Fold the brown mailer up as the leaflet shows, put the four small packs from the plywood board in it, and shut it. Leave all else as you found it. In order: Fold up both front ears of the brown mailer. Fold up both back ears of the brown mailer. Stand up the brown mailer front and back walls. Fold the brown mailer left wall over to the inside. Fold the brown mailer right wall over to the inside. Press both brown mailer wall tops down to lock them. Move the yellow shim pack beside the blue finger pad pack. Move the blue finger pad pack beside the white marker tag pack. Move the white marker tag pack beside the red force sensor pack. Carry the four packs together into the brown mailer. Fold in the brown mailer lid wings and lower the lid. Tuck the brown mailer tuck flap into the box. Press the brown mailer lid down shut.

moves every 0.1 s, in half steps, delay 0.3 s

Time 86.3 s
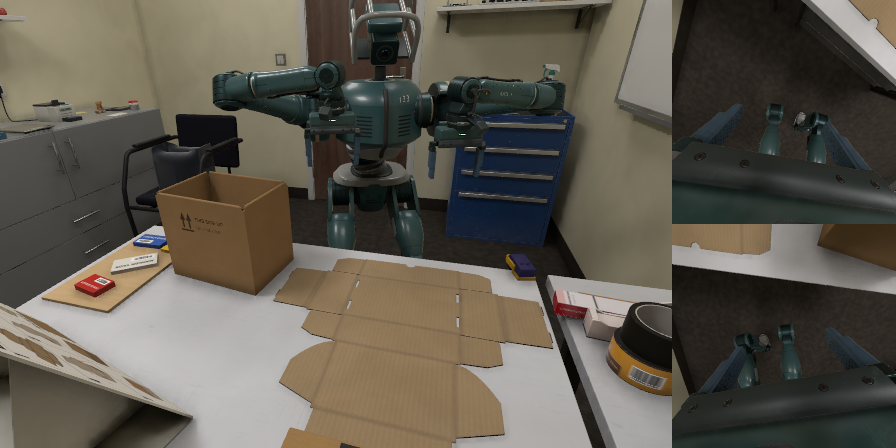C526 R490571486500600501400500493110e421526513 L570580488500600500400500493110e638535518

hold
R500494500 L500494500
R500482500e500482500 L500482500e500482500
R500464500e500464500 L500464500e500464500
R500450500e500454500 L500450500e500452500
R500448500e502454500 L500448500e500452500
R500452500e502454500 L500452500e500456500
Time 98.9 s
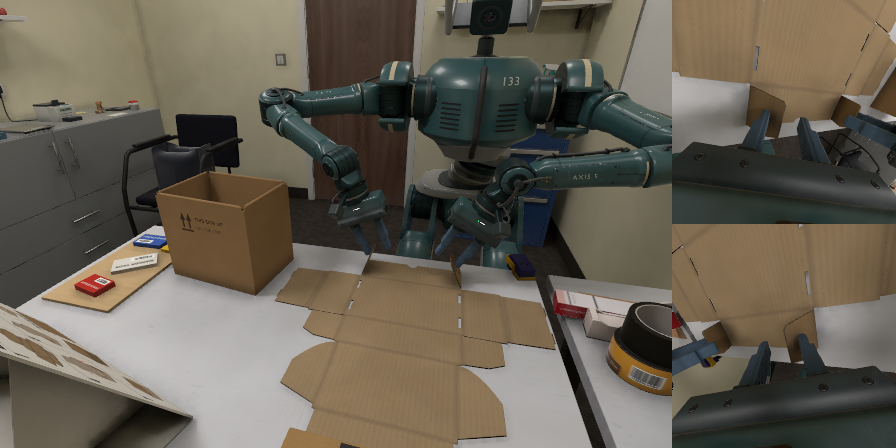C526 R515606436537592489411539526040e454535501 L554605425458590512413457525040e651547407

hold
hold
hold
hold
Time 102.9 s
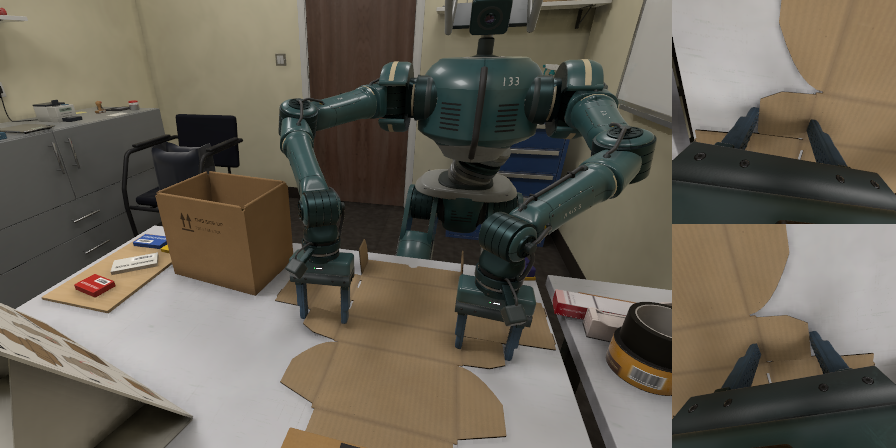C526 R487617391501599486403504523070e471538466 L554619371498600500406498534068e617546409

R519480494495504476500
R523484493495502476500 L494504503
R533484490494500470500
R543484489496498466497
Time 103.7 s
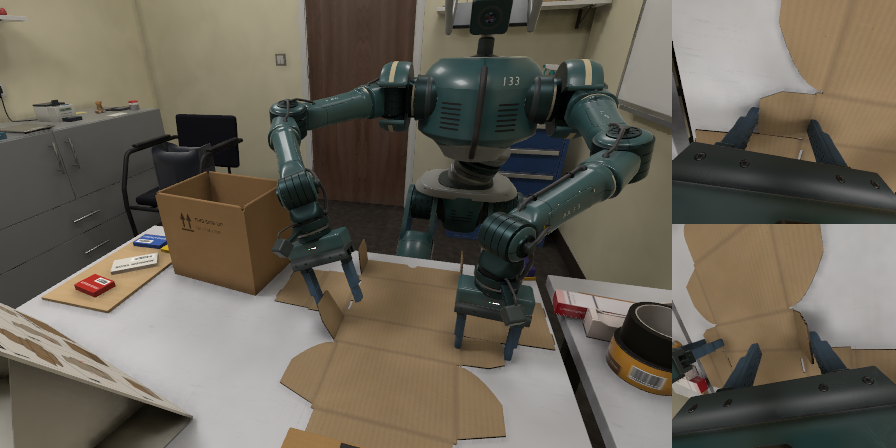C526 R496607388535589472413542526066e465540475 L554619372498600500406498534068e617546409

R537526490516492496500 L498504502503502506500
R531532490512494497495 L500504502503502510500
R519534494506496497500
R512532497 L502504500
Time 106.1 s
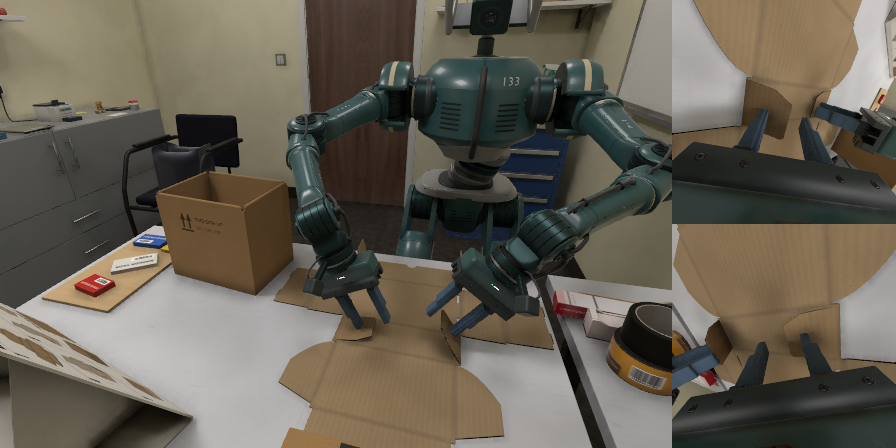C526 R509615383543589487414545525046e476546462 L535607377439578512425438522045e634553408

R494482503500500500500 L502500498496500486500
R483460506500500504497 L513470494491500473500
R461450511501500508500 L531456488490500465500
R448460516503500512496 L545462487490498463500e498436484
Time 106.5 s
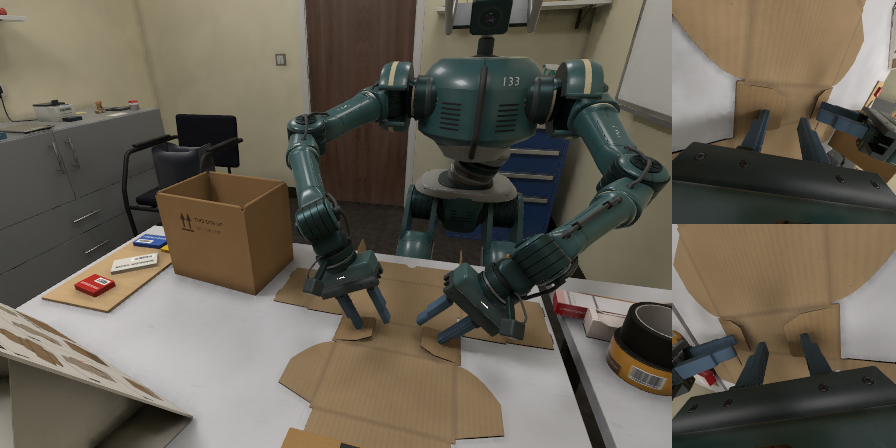C526 R509615384543589487414545525046e476546462 L532612378437576519427435521040e627559411

R446478517506500515500 L549478486490498463500
R453490514506500519500e494470503 L543490487490500465500
R473496507504500514500e498482500 L525498493495500478500
Re500496498 L510500497499500492500
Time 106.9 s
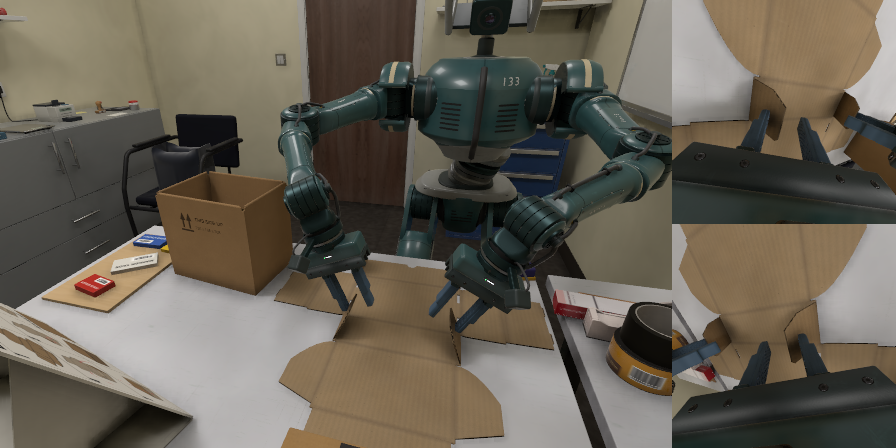C526 R501607386537592489411538526040e472541465 L539605375458590512414456525040e626548408

R498502500
hold
hold
hold
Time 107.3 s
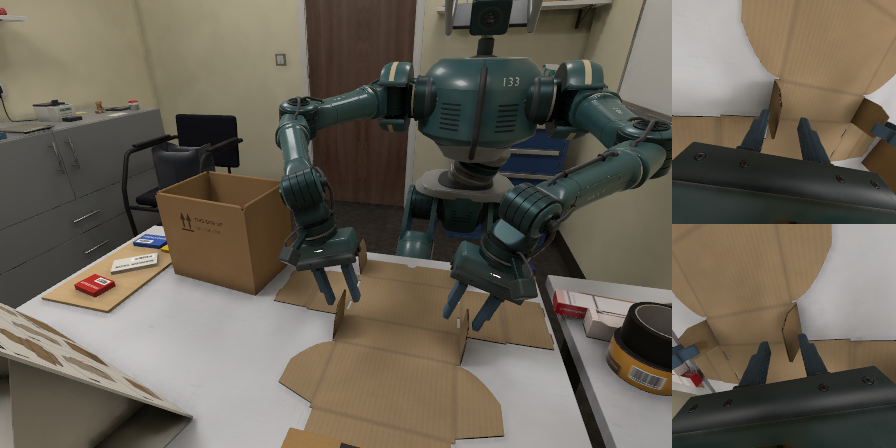C526 R496606387530595491409531526040e472538465 L543604374470595509409469526040e624543407

R498506500511500509490 L510502533490500497490
R494510503520498516500 L520502566481498494500
R496510502525496521500 L528504585477496495500e565466490
R492512503525498521500 L529504587475496495500e548468494
R492510501527498521500 L527504591475498493500e526470497
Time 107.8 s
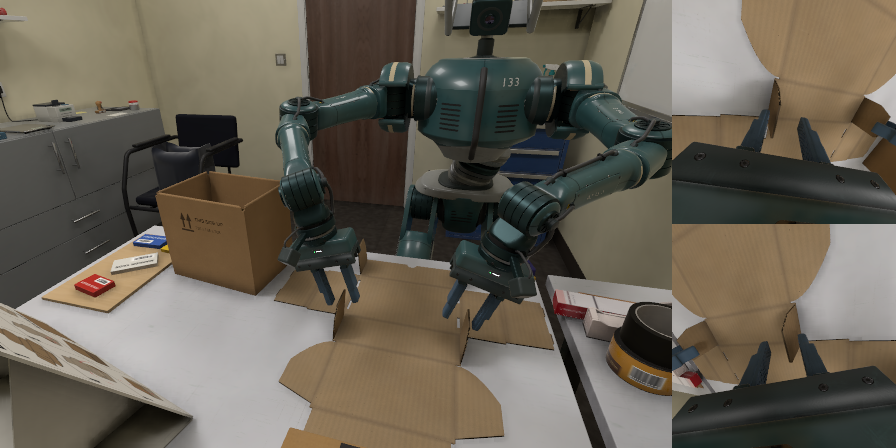C526 R495606388528596494408528527035e473537464 L544604376471596506408471527038e627542407

R494508503527498521500 L527504593477498493500
R498504502518498516500 L529504589477496493500
L529504589477496493500
L527504591477496493500
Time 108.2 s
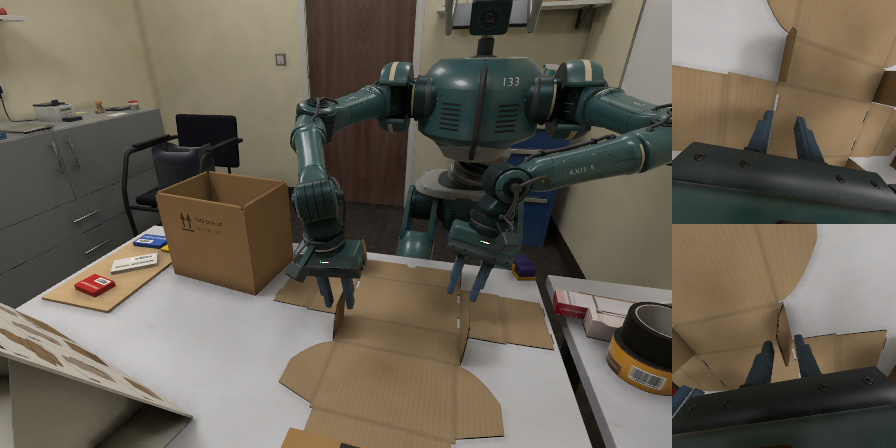C526 R494608388513598512405509529030e484537454 L550605395476596487407480530030e637536405

L527506591475496491500e452494502
L523506576475496491500
L517504554477496493500
L510502531485498496500
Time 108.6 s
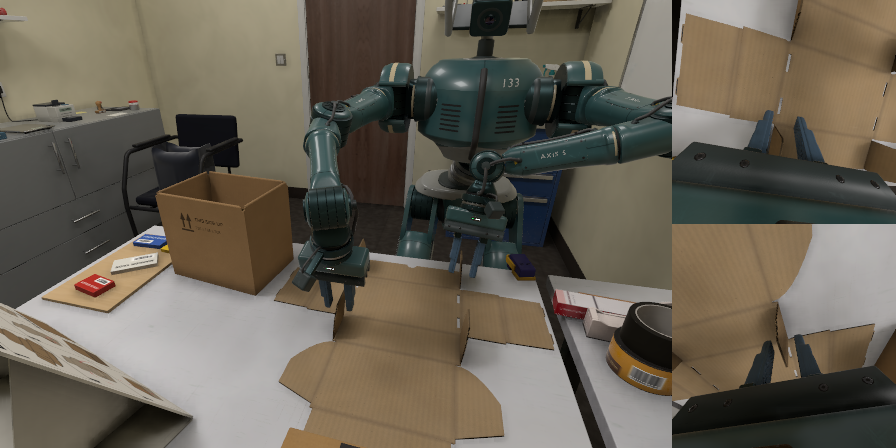C526 R494609388506598520404500529030e490538450 L557606414481593470405490530030e635533405

L504500514494500497500
hold
hold
R500500498500500500492 L502502496502500500492
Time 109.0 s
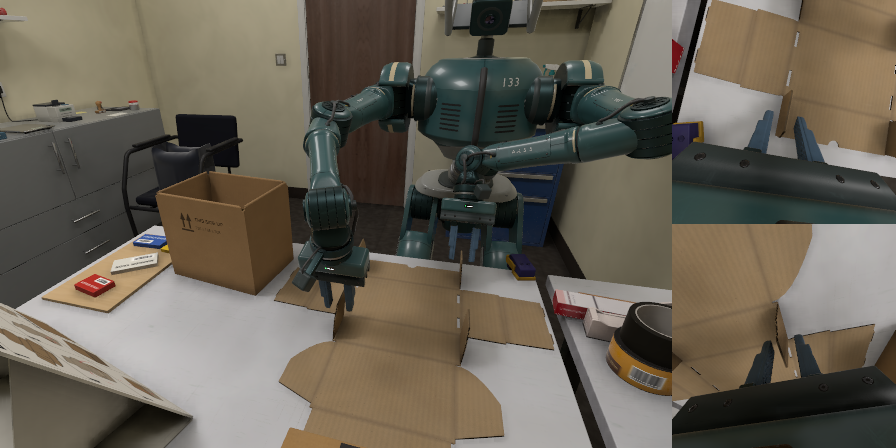C526 R494609388506598520404500529030e490538450 L561607426486588455404499528030e624534406

hold
L502500498502500500492
R500500500500500500492 L500500500500500500492
hold
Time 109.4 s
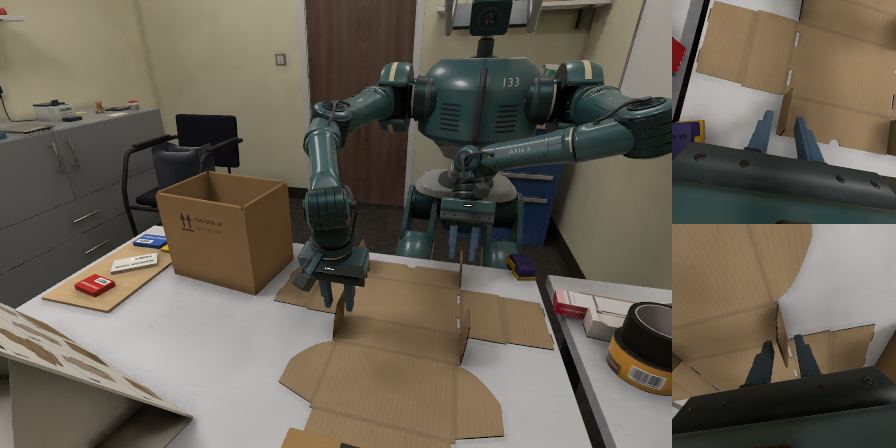C526 R494609388506598520404500529028e490538450 L561607426487588454404500528030e624534406

R500500500500500500494 L500500500500500500494
hold
R500500500500500500497 L500500500500500500497
hold
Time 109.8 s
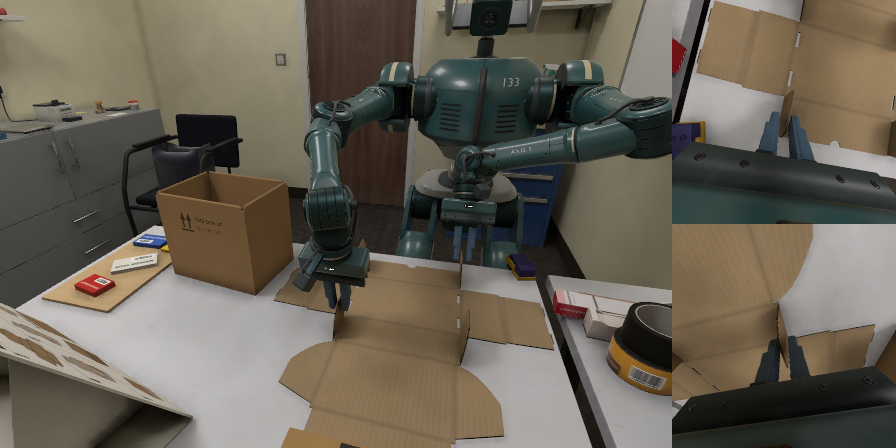C526 R494609388506598520404500528014e490538450 L561607425487588455404500528014e624534406

hold
R502498502494500503500 L497498494508500497500
R505496505485500510497 L497492488523500493497
R505494509478502515500 L494490483535500492500
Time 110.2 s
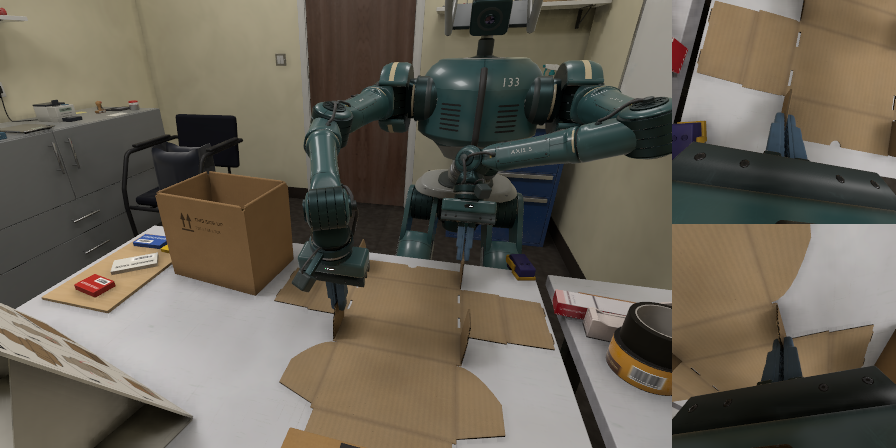C526 R494609388506598520404500528002e490538450 L561607425487588455404500528003e624534406

R507494509476502515500 L494488481539500491500
R507494509475502513500 L493490479539500491500
R507496511475502513500 L493492479539498491500
R508496513476502515500 L493494479537498492500e506506499
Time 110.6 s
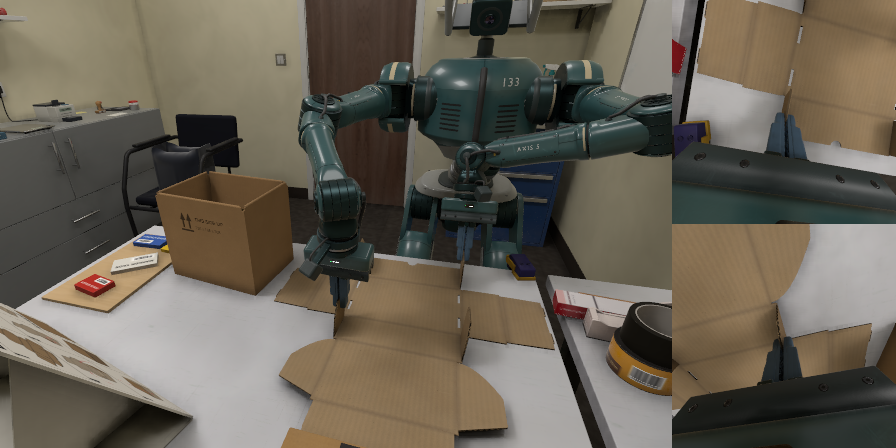C526 R494608389499599511404496529002e483534455 L561605424491594468404501528002e628533406

R510496513478502515500 L493496479537498490500
R509498511477502513500e486478516 L493498477537498490500
R509498511475502513500 L493500477537498490500
R508500513475504513500 L493502477537498490500
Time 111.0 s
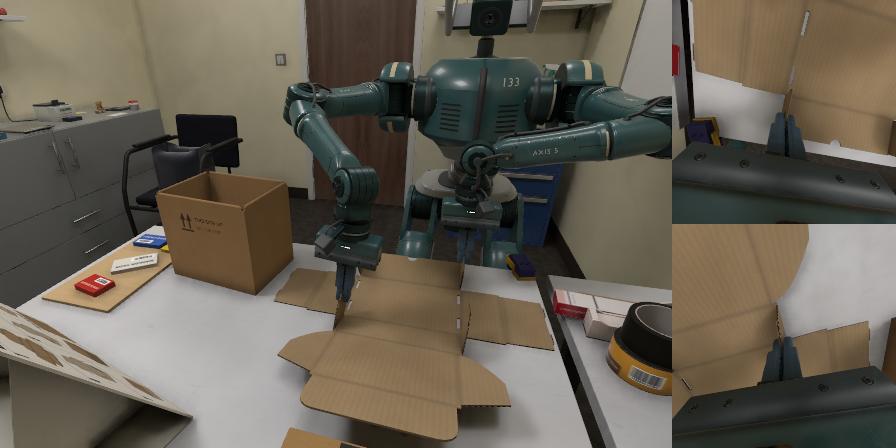C526 R496607391487599493406490531002e475529461 L559603420499600496404500528002e632533405

R508500513475504513500 L493504477535498490500
R508502513477504513500 L495506476535498490500
R509502511477504513500 L495508476535498490500
R509502511477506513500 L493512475521500493500
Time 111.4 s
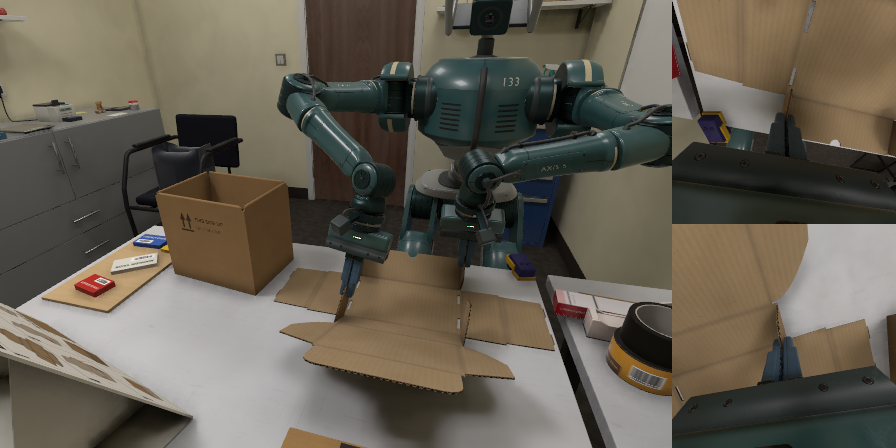C526 R497607394476594476408485536002e473525465 L558603415508597525404500529002e628538406

R507504511475506513500 L490516469494500501500
R510508517479506507500 L490524463473498507500
R513514527487506495500 L489528461465498510500
R514524533494506487500 L490532467463498508500
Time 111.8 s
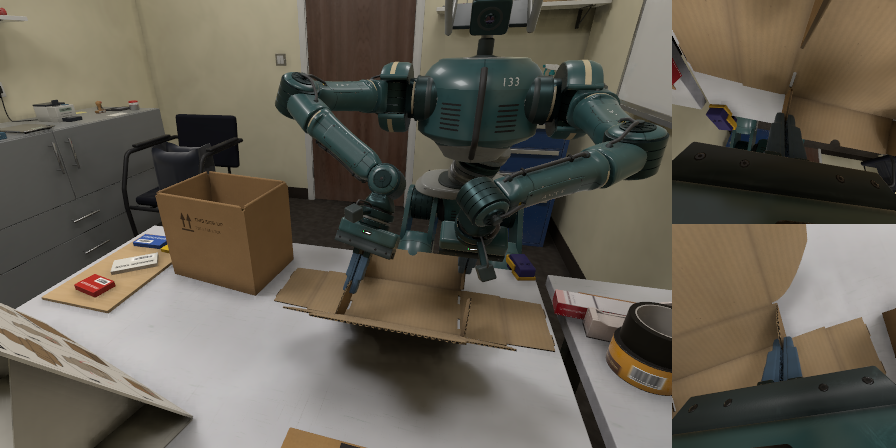C526 R499607396465585461411483542002e472525466 L557603411514586549404499529002e619544408

R516532534496506484500 L491532473461498511500e523488493
R514538531496504484500 L491530479463496510500e523484493
R511538523496502484500 L494530483463496510500
R508538517498500486500 L494526487471498508500
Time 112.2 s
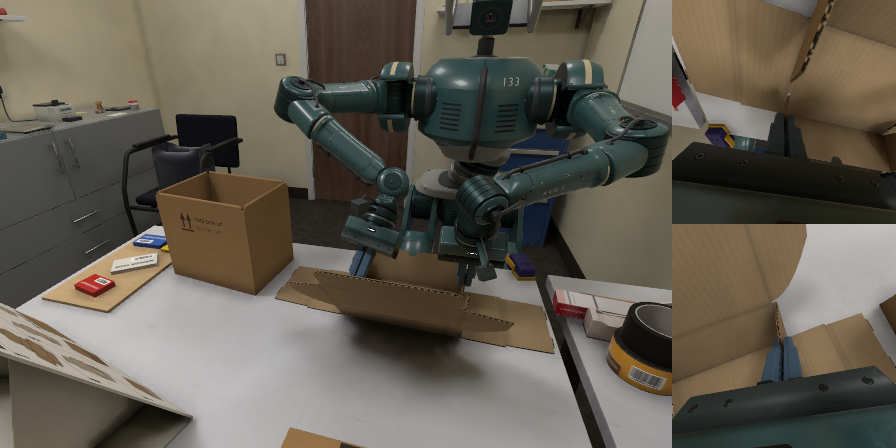C526 R500608400461578452414487549003e470527467 L555607404510594532405500530003e621542408

R503534512499500488500 L495520495484498504500
R501532508501500490500 L498514500494498501500
hold
hold
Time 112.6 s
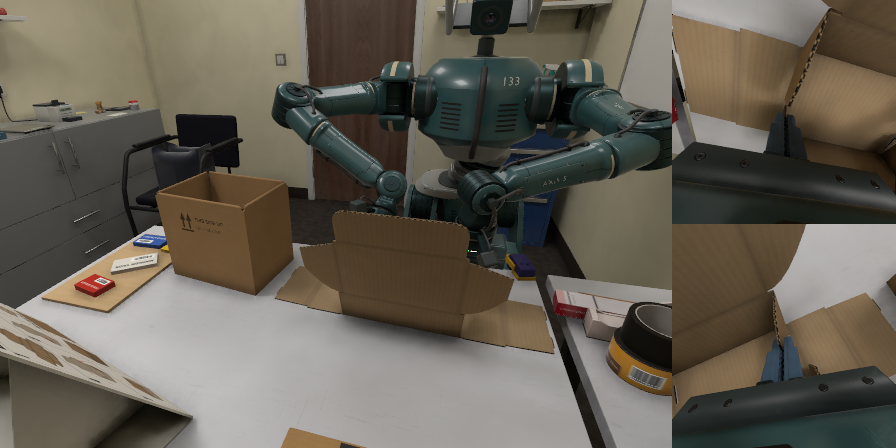C526 R502611405465577447414496552004e468531470 L554610400502600510404500529003e625539407

hold
R500528504500502498504 L500518500506498497504
R505534511494506501500 L500522498513498494500
R503536510496504500500
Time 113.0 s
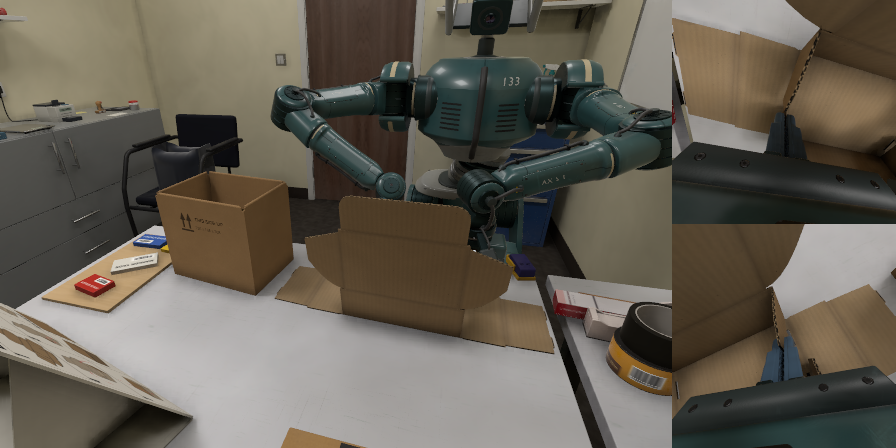C526 R503612407466577446415499552003e467532471 L554610400502600507404500529002e625539406

R500532502
R500528500 L500512502
hold
hold
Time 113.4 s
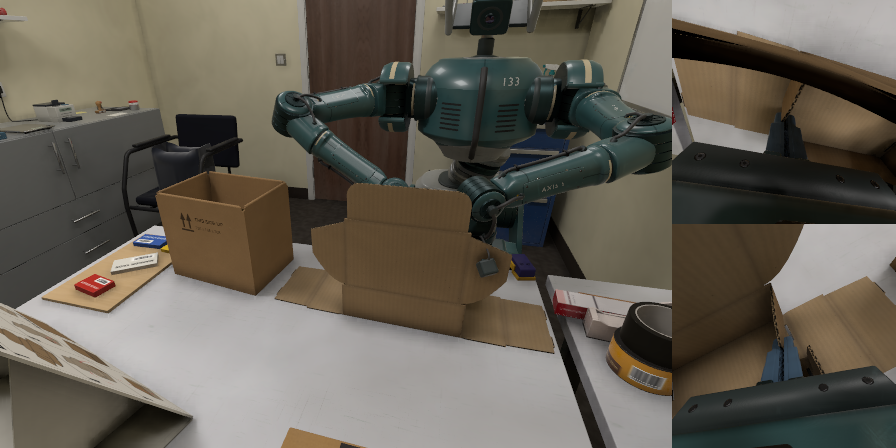C526 R504615408464575444416500554003e467535470 L553611400504599514404500528003e623541407

R500524498498500500490 L500506500500500500519
L500502500
L500494498
R500524498 L500484498
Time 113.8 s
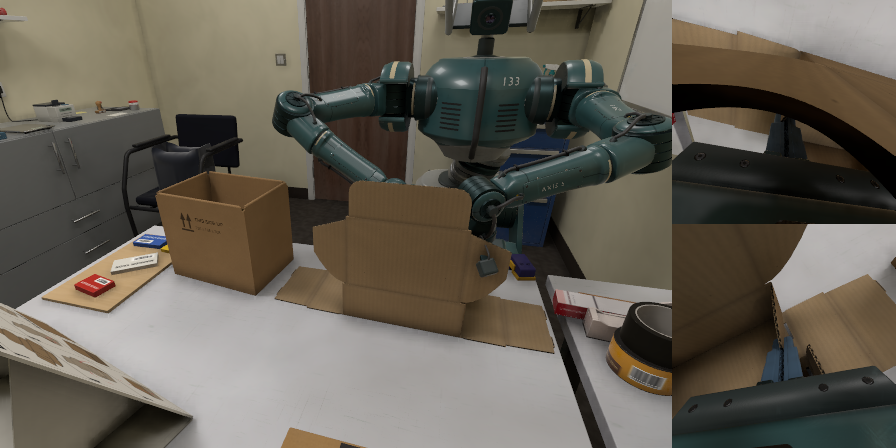C526 R504615408464575445416499554003e468535470 L553611400504599514404500528003e623541407

L500468500
L502452500
L504440498498498502500
L508442497497498506500e527462493
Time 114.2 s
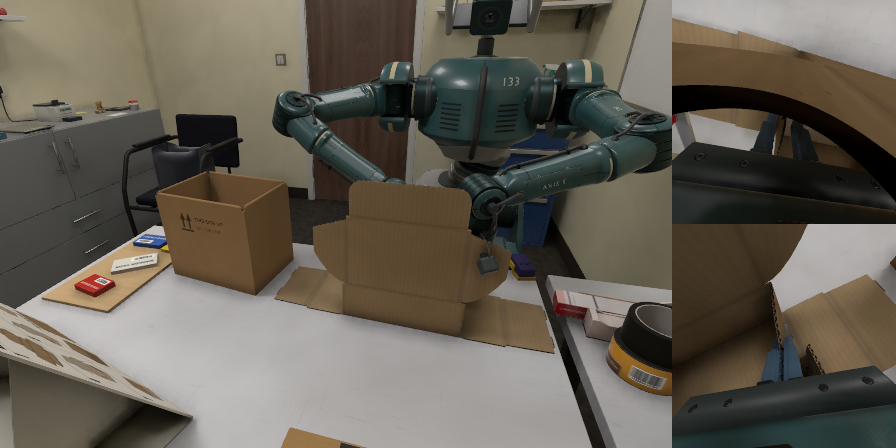C526 R504615408464575445416499554003e468535470 L554610400504599514404500528022e624540407

L521450489492496517500
L534462480485492528478
L545476472482492532500
L549488470484492532500
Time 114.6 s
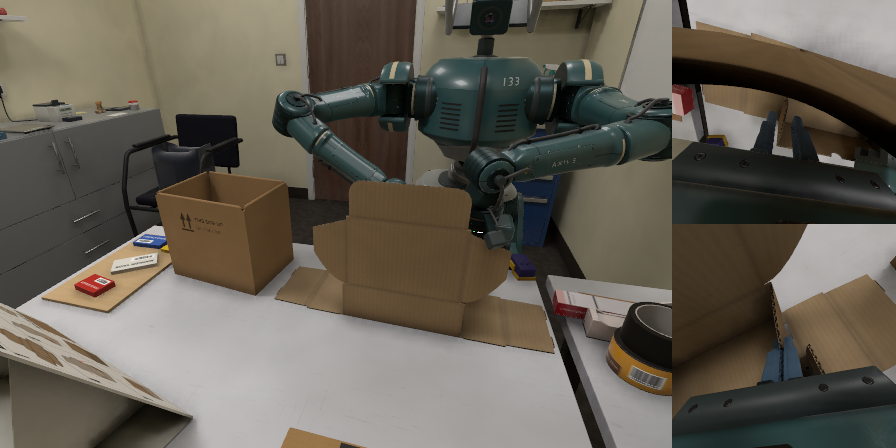C526 R504615408464575445416499554003e468535470 L555598400501599512404498527022e627534406

L553498470484492532500
L553500468484492534500
L553500470482492534500
L553500470482492532500
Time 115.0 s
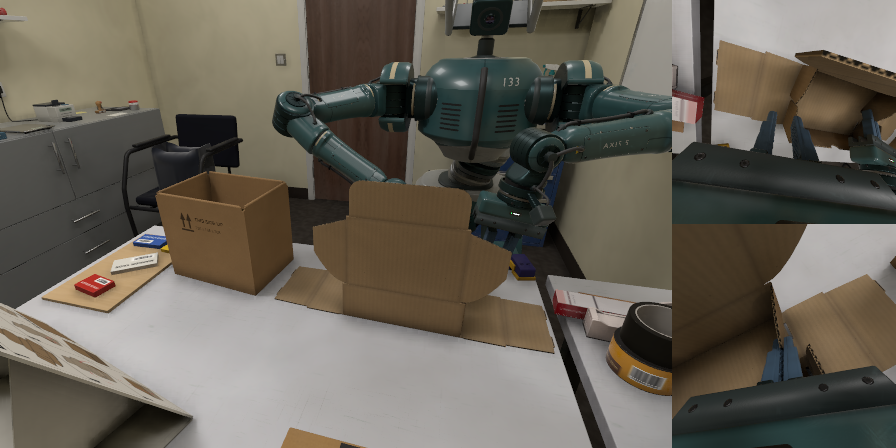C526 R504615408464575445416499554003e468535470 L565592394476597498405477523020e655532407

L555502467482490532500
R500524498498500496500 L553504468484492532500e587518552
R498522498495500489500 L553512468484492532500e579516555
R496520498489500477500 L549516470484492532500
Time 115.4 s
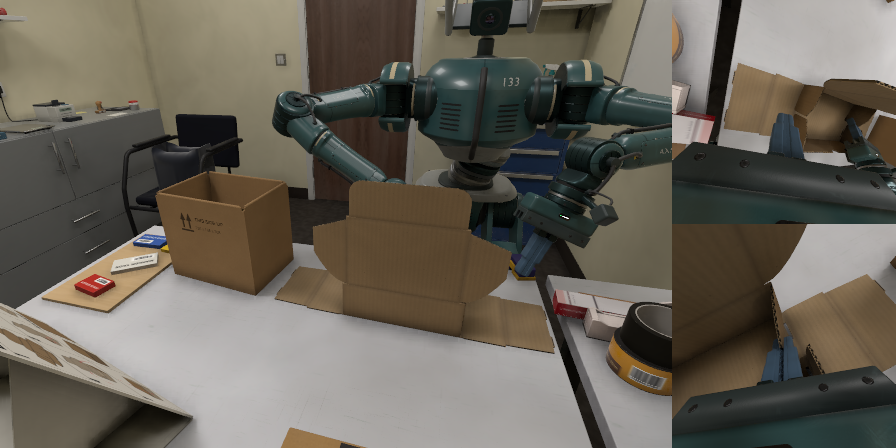C526 R504615408464575445416499554003e468535470 L575591389456588485411459522000e672536412

R494518499488498469500 L538520479485494526500
R492518499486498469500 L526518485488494520500
R492518499486498469500 L511512491
R492520499487500471500 L503506496
